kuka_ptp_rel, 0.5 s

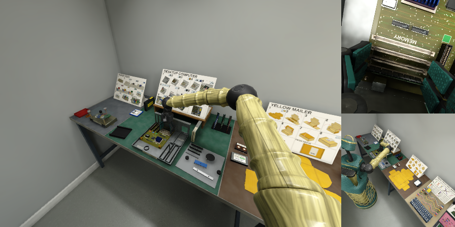R joints 100 23 55 72 -63 -66 -101, 884 -116 44, -9 7 -99, 64 77 -1, 87. Torso joints 721. Base. Head -10 35. Camera 136 -17 727, 81 -14 -57, -17 -98 0

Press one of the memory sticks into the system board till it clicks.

PTP_REL {A1 0.94, A2 0.18, A3 -0.58, A4 0.58, A5 0.65, A6 0.05, A7 -0.07}
GRIP(77.5)
SET_torso({t1 1.7})
SET_base({forward 0.1, left 0.0, turn_left 0.05})
